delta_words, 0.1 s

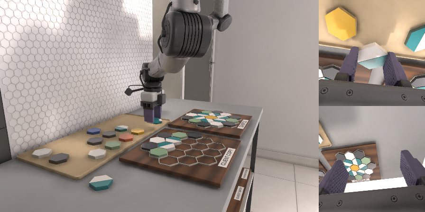R 100 43 1196, 0 100 0, 47 0 88, 94. L -25 252 865, 0 100 0, 47 0 89, 47. Base. Camera 309, 0 23 97, 100 0 0

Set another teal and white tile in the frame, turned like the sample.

R right 0 L right 31 up 8 near 40 tipaway 0 close 9 B500500500
